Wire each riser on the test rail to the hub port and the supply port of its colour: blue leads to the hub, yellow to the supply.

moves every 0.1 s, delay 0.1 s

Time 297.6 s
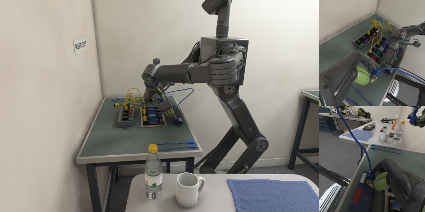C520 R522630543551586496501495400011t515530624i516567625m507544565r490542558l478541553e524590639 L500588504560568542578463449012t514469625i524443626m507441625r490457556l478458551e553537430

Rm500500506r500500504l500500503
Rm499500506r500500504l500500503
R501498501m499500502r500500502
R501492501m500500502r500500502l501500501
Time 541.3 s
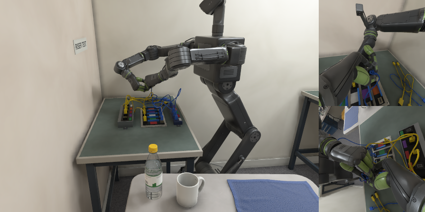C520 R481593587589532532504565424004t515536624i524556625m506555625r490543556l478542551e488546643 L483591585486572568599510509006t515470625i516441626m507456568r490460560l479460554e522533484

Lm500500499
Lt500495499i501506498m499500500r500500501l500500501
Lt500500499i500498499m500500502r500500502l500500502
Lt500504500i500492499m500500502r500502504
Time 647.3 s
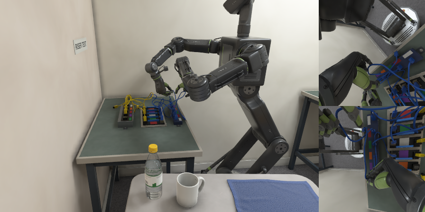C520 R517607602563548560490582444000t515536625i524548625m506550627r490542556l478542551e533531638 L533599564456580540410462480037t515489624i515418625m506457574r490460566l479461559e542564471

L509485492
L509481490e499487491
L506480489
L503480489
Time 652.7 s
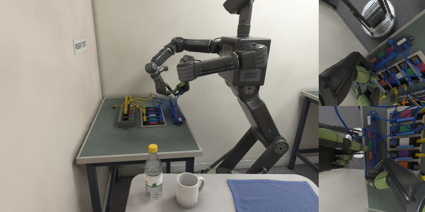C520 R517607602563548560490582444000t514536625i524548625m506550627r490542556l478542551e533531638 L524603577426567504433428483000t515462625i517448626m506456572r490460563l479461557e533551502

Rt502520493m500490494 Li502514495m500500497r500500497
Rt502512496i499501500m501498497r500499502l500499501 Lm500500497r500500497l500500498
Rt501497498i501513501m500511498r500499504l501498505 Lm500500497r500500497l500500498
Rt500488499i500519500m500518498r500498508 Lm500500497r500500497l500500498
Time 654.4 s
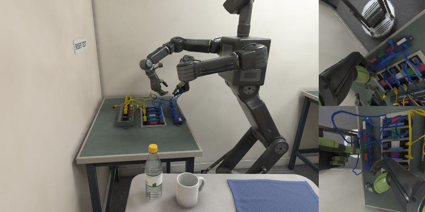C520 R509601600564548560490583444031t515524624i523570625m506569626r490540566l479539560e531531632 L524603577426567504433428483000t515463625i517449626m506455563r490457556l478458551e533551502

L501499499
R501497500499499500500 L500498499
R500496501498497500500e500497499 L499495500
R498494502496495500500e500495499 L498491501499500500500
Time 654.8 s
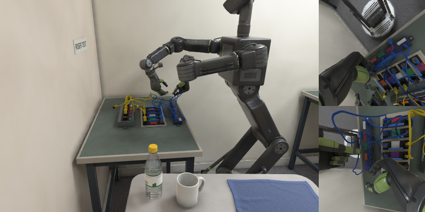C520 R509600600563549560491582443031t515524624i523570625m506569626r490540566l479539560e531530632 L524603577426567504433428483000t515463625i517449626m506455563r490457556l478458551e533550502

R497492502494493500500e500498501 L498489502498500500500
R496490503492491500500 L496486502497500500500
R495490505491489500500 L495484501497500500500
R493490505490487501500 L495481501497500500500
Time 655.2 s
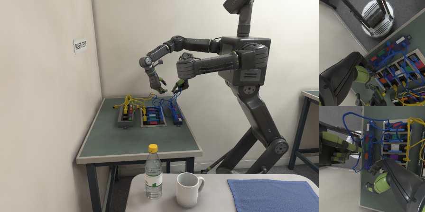C520 R507598602556555562498576435031t515524624i523570625m506569626r490540566l479539560e532529634 L522598578426568501433427486000t515463625i517449626m506455563r490457556l478458551e532547505

R493490506489486501500 L496479501496500500500
R493490506488486500500 L496478500496500499500
R492491507488485500500 L497478499496500499500e499479508
R492493507488485500500 L498477498496500500500e499472506
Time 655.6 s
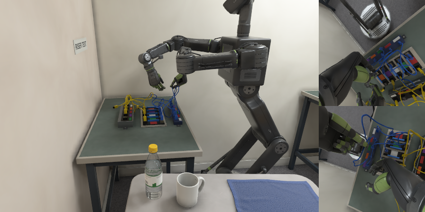C520 R503594604543565563513564424031t515524624i523570625m506569626r490540566l479539560e533528638 L520589578427569498432427490000t515463625i517449626m506455563r490457556l478458551e532540508

R492495507488485500500e499502501 L498477496496500500500e500474505
R492496506488485500500e501501502 L499478495496500500500e501476502
R493497506488486501500 L500480495496500500500e502473504
R494499506489487501500 L501481495496500500500
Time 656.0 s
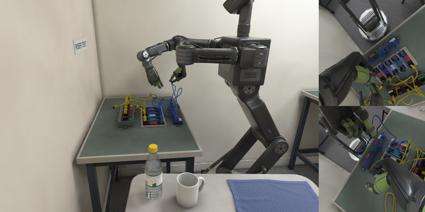C520 R498593608529576558531550419031t515524624i523570625m506569626r490540566l479539560e534529640 L518580577427568494432427494000t515463625i517449626m506455563r490457556l478458551e532528509

R495500506491488500500 L502482495497500500500
R495500505492490500500 L502485494497500499500e502487501
R496500503493492500500 L502487494e502486499
R497500502496494500500 L502491496499500500500e502488500
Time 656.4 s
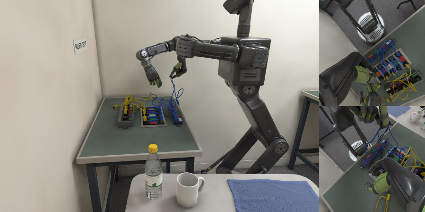C520 R495594610520584551544539419031t515524624i523570625m506569626r490540566l479539560e534531641 L519573575428569490431427498000t515463625i517449626m506455563r490457556l478458551e533522509

R499500501498496500500 L502494497e502489501
L501497498499500500500
L501498498
hold
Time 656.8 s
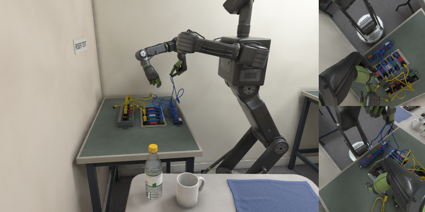C520 R494594611518585549548536420031t515524624i523570625m506569626r490540566l479539560e534531640 L519571574428569490431427499000t515463625i517449626m506455563r490457556l478458551e533519509

R501499499
hold
hold
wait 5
L501499499499501500500
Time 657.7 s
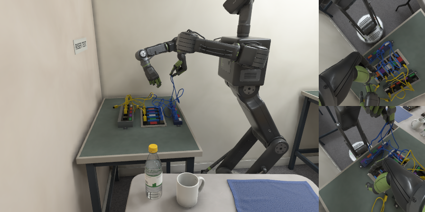C520 R494594611518585549548536420031t515524624i523570625m506569626r490540566l479539560e534531640 L519571574428569490431427499000t515463625i517449626m506455563r490457556l478458551e533519509

L500499498498503500500
L499499497496506500500
L497499497494508500500
L496499497493510500500
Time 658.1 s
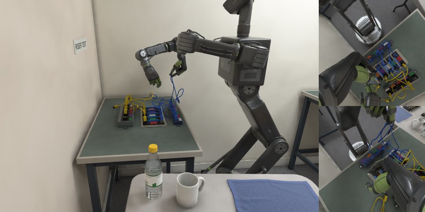C520 R494594611518585549548536420031t515524624i523570625m506569626r490540566l479539560e534531640 L518571574428568491431428506000t515463625i517449626m506455563r490457556l478458551e534518510

L496499496492511500500
L496499496490512500500
L495499496490513499500
L495499496491513499500
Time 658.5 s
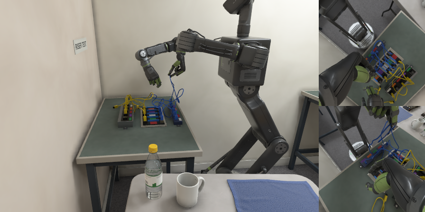C520 R494594611518585549548536420031t515524624i523570625m506569626r490540566l479539560e534531640 L516571573427568495434430527000t515463625i517449626m506455563r490457556l478458551e534517513

L496499496491512500500
L497499496492511500500
L497499497493509500500
L498499497495506500500
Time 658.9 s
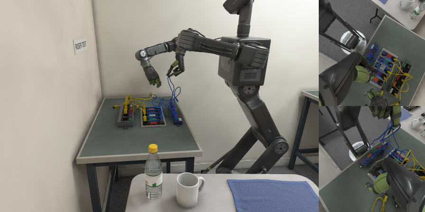C520 R494594611518585549548536420031t515524624i523570625m506569626r490540566l479539560e534531640 L513571572427568499439436547000t515463625i517449626m506455563r490457556l478458551e535517515

L499499498497504500500
hold
hold
L501499499500500500500
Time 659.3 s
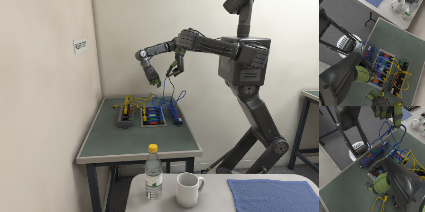C520 R494594611518585549548536420031t515524624i523570625m506569626r490540566l479539560e534531640 L513571571427568500442438552000t515463625i517449626m506455563r490457556l478458551e535516515

hold
hold
hold
hold
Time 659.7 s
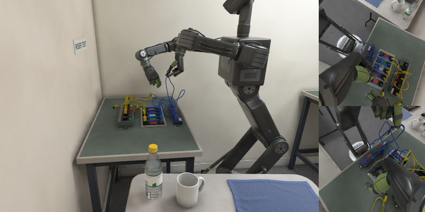C520 R494594611518585549548536420031t515524624i523570625m506569626r490540566l479539560e534531640 L512571571427568500442438552000t515463625i517449626m506455563r490457556l478458551e535516515

hold
hold
hold
hold
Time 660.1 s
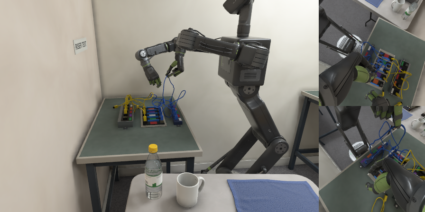C520 R494594611518585549548536420031t515524624i523570625m506569626r490540566l479539560e534531640 L513572571427568500442438552000t515463625i517449626m506455563r490457556l478458551e535516515

hold
hold
hold
hold
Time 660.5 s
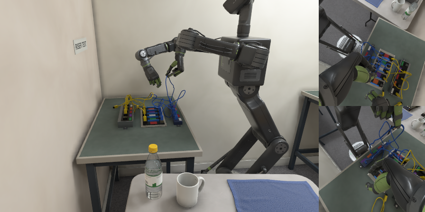C520 R494594611518585549548536420031t515524624i523570625m506569626r490540566l479539560e534531640 L513572571427568500442438552000t515463625i517449626m506455563r490457556l478458551e535516515

hold
hold
hold
hold
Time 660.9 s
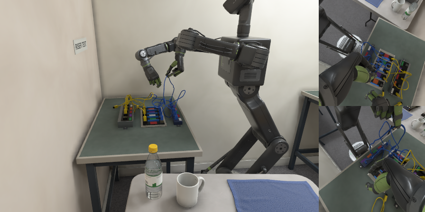C520 R494594611518585549548536420031t515524624i523570625m506569626r490540566l479539560e534531640 L513572571427568500442438552000t515463625i517449626m506455563r490457556l478458551e535516515

hold
hold
hold
hold
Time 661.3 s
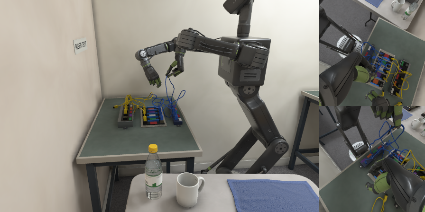C520 R494594611518585549548536420031t515524624i523570625m506569626r490540566l479539560e534531640 L513572571427568500442438552000t515463625i517449626m506455563r490457556l478458551e535516515

hold
hold
hold
hold
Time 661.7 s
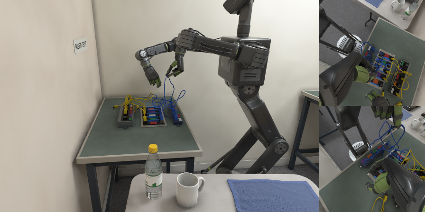C520 R494594611518585549548536420031t515524624i523570625m506569626r490540566l479539560e534531640 L512572571427568500442438552000t515463625i517449626m506455563r490457556l478458551e535516515

hold
hold
hold
hold
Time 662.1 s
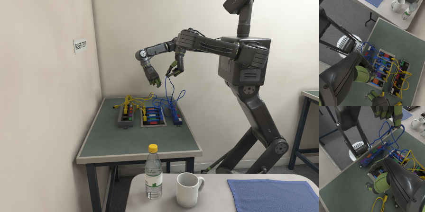C520 R494594611518585549548536420031t515524624i523570625m506569626r490540566l479539560e534531640 L513572571427568500442438552000t515463625i517449626m506455563r490457556l478458551e535516515

hold
hold
hold
hold
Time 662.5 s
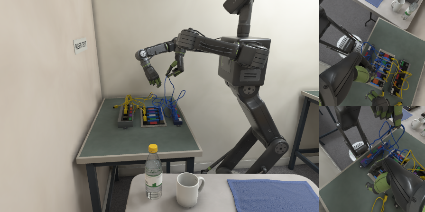C520 R494594611518585549548536420031t515524624i523570625m506569626r490540566l479539560e534531640 L513572571427568500442438552000t515463625i517449626m506455563r490457556l478458551e535516515

hold
hold
hold
hold
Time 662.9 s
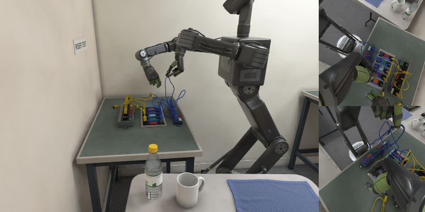C520 R494594611518585549548536420031t515524624i523570625m506569626r490540566l479539560e534531640 L513572571427568500442438552000t515463625i517449626m506455563r490457556l478458551e535516515

hold
hold
hold
hold
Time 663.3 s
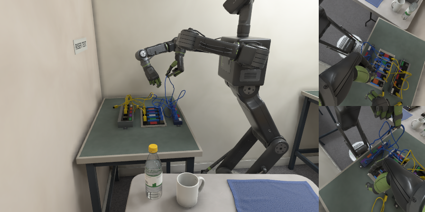C520 R494594611518585549548536420031t515524624i523570625m506569626r490540566l479539560e534531640 L513572571427568500442438552000t515463625i517449626m506455563r490457556l478458551e535516515

hold
hold
hold
hold
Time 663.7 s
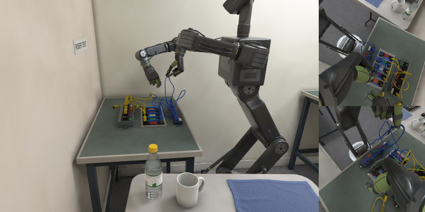C520 R494594611518585549548536420031t515524624i523570625m506569626r490540566l479539560e534531640 L513572571427568500442438552000t515463625i517449626m506455563r490457556l478458551e535516515

hold
hold
hold
hold
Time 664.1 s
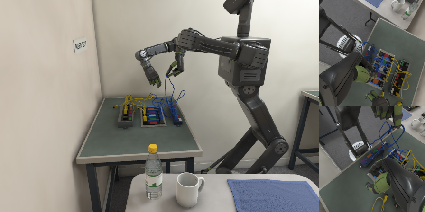C520 R494594611518585549548536420031t515524624i523570625m506569626r490540566l479539560e534531640 L513572571427568500442438552000t515463625i517449626m506455563r490457556l478458551e535516515

hold
hold
hold
hold
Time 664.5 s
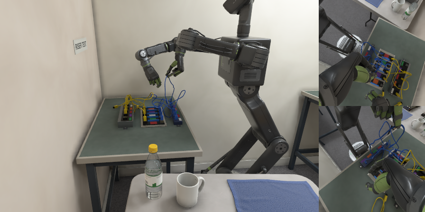C520 R494594611518585549548536420031t515524624i523570625m506569626r490540566l479539560e534531640 L513572571427568500442438552000t515463625i517449626m506455563r490457556l478458551e535516515

hold
Rt500499501i500502501m500499499
Rt500491502i499512502m499489492
Rt500478502i496524501m499480477
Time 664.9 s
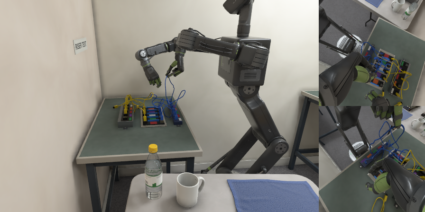C520 R494594611518585549548536420032t515523625i523571626m506568625r490540566l479539560e534531640 L513572571427568500442438552000t515463625i517449626m506455563r490457556l478458551e535516515

Rt500470499i495530498m500477460
Rt500474496i493523496m500487462
Rt500485497i497511497m500496479
Ri497503498m501498493
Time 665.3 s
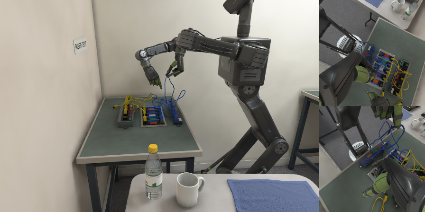C520 R494594611518585549548536420067t515491624i517604624m505543581r490540566l479539560e534531640 L513572571427568500442438552000t515463625i517449626m506455563r490457556l478458551e535516515

Rm501500496
Ri499501500
hold
Rt500515501i500482502m500500499 L502498499
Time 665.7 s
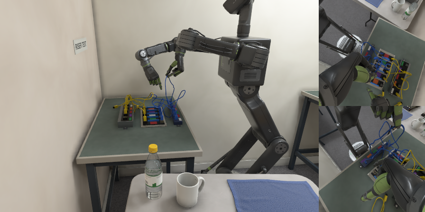C520 R494594611518585549548536420072t515488623i515606623m506543575r490540566l479539560e534531640 L513572571427568500442438552000t515463625i517449626m506455563r490457556l478458551e535516515

Rt500517502 L502498499500501500500
Rt500514501i500486501 L502498500500503500500
Rt500512500i500489500 L502497501500505501500
Rt500511500i500489500 L502496502499507501500
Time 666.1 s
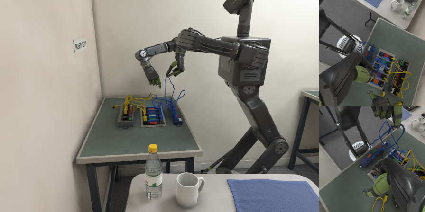C520 R494594611518585549548536420045t515505625i515587626m506543574r490540566l479539560e534531640 L513571572427568502443438554000t515463625i517449626m506455563r490457556l478458551e535516515

Rt500512500i500490500 L503495503499508501500
Rt500510500i500488500 L503495504499510500500
Rt500509500i500494500 L503495505499512500500
Rt500508500i500494500 L504495506499513501500
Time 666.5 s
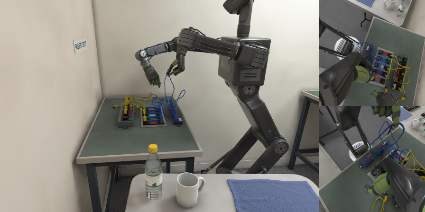C520 R494594611518585549548536420024t515519625i515572626m506543574r490540566l479539560e534531640 L513570574427568510451439562000t515463625i517449626m506455563r490457556l478458551e535515515

Rt500502499i500494499m500500499r500500499l500500499 L504495508499513501500e502493501
Rt500503500i500498500m500501500r500501500l500500499 L504495509499514501500
R502499499l500500501 L504495509498515501500
Rt500502500m500500501l500500501 L504496510498516501500
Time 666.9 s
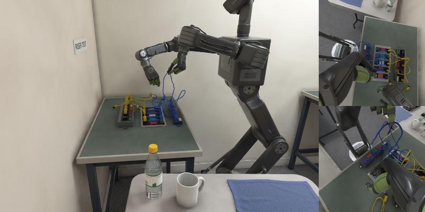C520 R494594611518585549548536420017t515524624i515568626m506544574r490540566l479539559e534531640 L515568579430567524466439572000t515463625i517449626m506455563r490457556l478458551e536512516

L504497511499517501500
L504498512499517501500
Rr500499500 L504498513499516501500
L505499514499516501500
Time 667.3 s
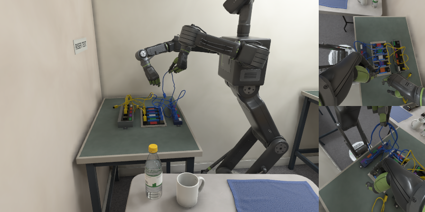C520 R494594611518585549548536420015t515526624i515569626m506543575r490541566l479539560e534531640 L516567585437567539485441579000t515463625i517449626m506455563r490457556l478458551e536512516

L505500514499517501500
L504501514498516502500
L504501514499515502500
L504501514499514501500
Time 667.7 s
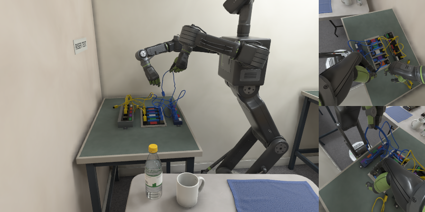C520 R494594611518585549548536420015t515526624i515569626m506543575r490540566l479539560e534531640 L518568592446567551506443582000t515463625i517449626m506455563r490457556l478458551e536512518

L503502513499513500500
L503502512499512501500
L503502511499511501500
L503502510499510501500
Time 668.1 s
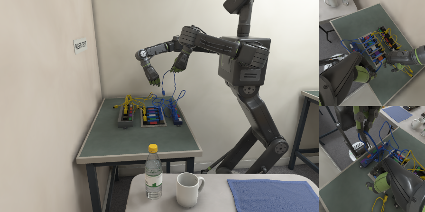C520 R494594611518585549548536420015t515526624i515569626m506543575r490540566l479539560e534531640 L519569598456568559522444580000t515463625i517449626m506455563r490457556l478458551e537513519

L503502508499508500500
L503501505500506500500
L502500503500504500500
L501499501
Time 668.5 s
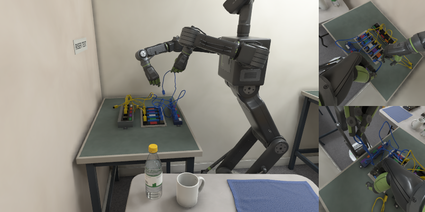C520 R494594611518585549548536420015t515526624i515569626m506543575r490540566l479539560e534531640 L520570602463568563531445578000t515463625i517449626m506455563r490457556l478458551e537514520

L501499500
hold
hold
hold
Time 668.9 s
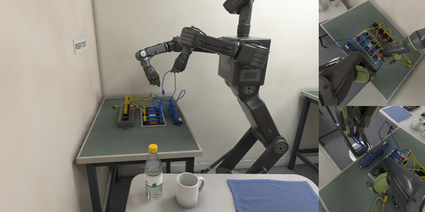C520 R494594611518585549548536420015t515526624i515569626m506543575r490540566l479539560e534531640 L520570602464569563531446578000t515463625i517449626m506455563r490457556l478458551e537514520

hold
hold
hold
hold
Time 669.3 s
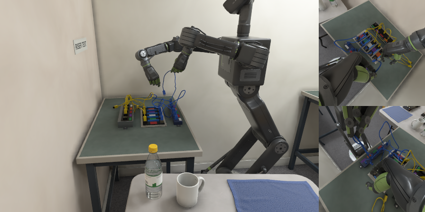C520 R494594611518585549548536420015t515526624i515569626m506543575r490540566l479539560e534531640 L520570602463569563531446578000t515463625i517449626m506455563r490457556l478458551e537514520

hold
hold
hold
hold
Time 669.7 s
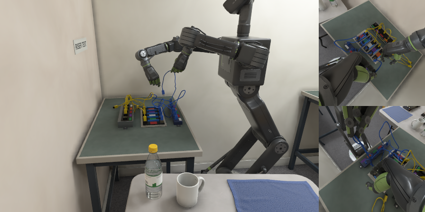C520 R494594611518585549548536420015t515526624i515569626m506543575r490540566l479539560e534531640 L520570602463569563531446578000t515463625i517449626m506455563r490457556l478458551e537514520

hold
hold
hold
hold
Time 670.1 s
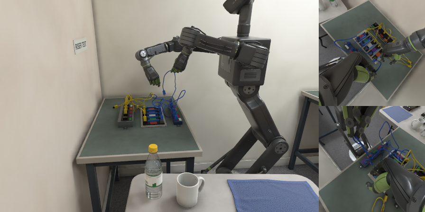C520 R494594611518585549548536420015t515526624i515569626m506543575r490540566l479539560e534531640 L520570602463569563531446578000t515463625i517449626m506455563r490457556l478458551e537514520

hold
hold
hold
hold
